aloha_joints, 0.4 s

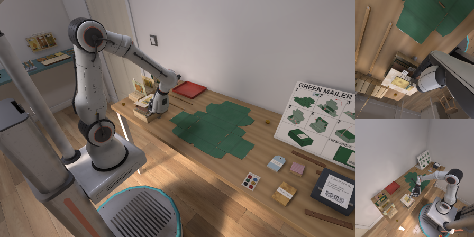R joints 6 9 129 21 67 45, 465 149 110, 2 94 -35, -14 -35 -93, 0, tips 22 60 175, 24 76 178, 9 64 89, -15 61 79, -31 60 72. Torso joints 477. Base. Camera -144 -701 749, 55 58 -60, 66 -74 -10
[0.109, 0.160, 2.248, 0.358, 1.174, 0.792, 0.00, 0.022, 0.060, 0.175, 0.024, 0.076, 0.178, 0.009, 0.064, 0.089, -0.015, 0.061, 0.079, -0.031, 0.060, 0.072, 0.477, 0.000, 0.000, 0.000]

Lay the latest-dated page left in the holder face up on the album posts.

[0.109, 0.160, 2.249, 0.357, 1.172, 0.791, 0.00, 0.028, 0.086, 0.165, 0.029, 0.045, 0.163, 0.009, 0.064, 0.088, -0.015, 0.061, 0.079, -0.030, 0.059, 0.072, 0.477, 0.000, 0.000, 0.000]
